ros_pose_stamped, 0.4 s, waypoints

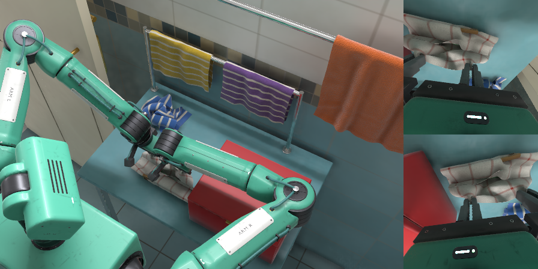R 497 -23 88, 25 0 -97, 0 100 0, 7. L 497 97 89, 25 0 -97, -1 100 0, 7. Base. Camera -87 -480 1328, 48 31 -82, 53 -85 -1
right_pose: {position: {x: 0.4969, y: -0.0231, z: 0.0885}, orientation: {x: -0.001, y: 0.992, z: 0.001, w: 0.127}}
right_gripper: {position: 0.0075}
left_pose: {position: {x: 0.4965, y: 0.0968, z: 0.0889}, orientation: {x: -0.005, y: 0.992, z: 0.001, w: 0.125}}
left_gripper: {position: 0.0071}
base: {forward: 0.0000, left: 0.0000, turn_left: 0.000}

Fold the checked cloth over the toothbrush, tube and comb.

right_pose: {position: {x: 0.4956, y: -0.0234, z: 0.0886}, orientation: {x: -0.001, y: 0.992, z: 0.001, w: 0.128}}
right_gripper: {position: 0.0066}
left_pose: {position: {x: 0.4949, y: 0.0967, z: 0.0890}, orientation: {x: -0.005, y: 0.992, z: 0.001, w: 0.126}}
left_gripper: {position: 0.0062}
base: {forward: 0.0000, left: -0.0003, turn_left: 0.000}
